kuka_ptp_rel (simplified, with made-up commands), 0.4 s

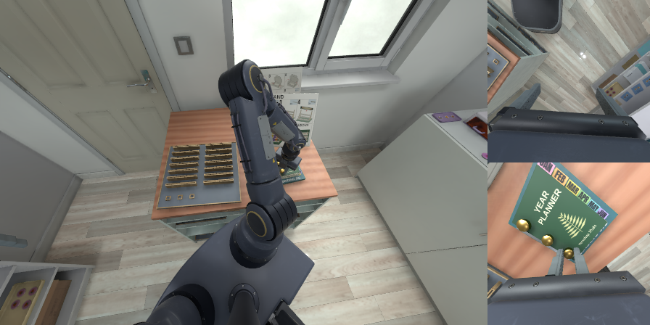R joints 8 41 -78 124 63 40 139, 173 -487 71, 0 0 -100, -99 -13 0, 20. L joints 3 19 -9 82 -17 75 -8, 471 358 301, 0 0 -100, 0 100 0, 110. Torso joints 574. Base. Head -46 56. Camera 22 -51 756, 39 -40 -83, -72 -69 0

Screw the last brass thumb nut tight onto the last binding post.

R: PTP_REL {A1 -0.39, A2 0.33, A3 -0.77, A4 -0.07, A5 0.17, A6 0.83, A7 -0.55}
R: GRIP(29.7)
L: PTP_REL {A1 -0.03, A2 -0.03, A3 0.01, A4 -0.11, A5 0.00, A6 0.15, A7 -0.01}
SET_torso({t1 -0.9})
